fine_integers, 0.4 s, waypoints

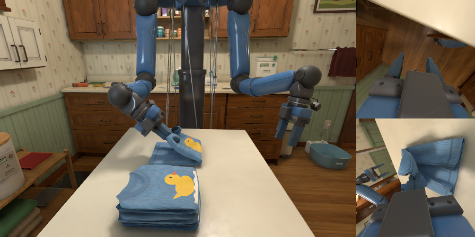R 500 -47 903, -1 75 -67, 1 -67 -75, 5. L 428 357 883, 9 -17 -98, -98 -20 -5, 60. Base. Camera 1073 35 1180, -94 -10 -33, -10 99 -1
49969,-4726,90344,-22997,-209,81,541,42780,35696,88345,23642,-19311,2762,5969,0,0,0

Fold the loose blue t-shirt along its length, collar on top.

49956,-5049,89776,-22969,-205,89,0,42780,35697,88345,23643,-19360,2679,5869,14,-28,6
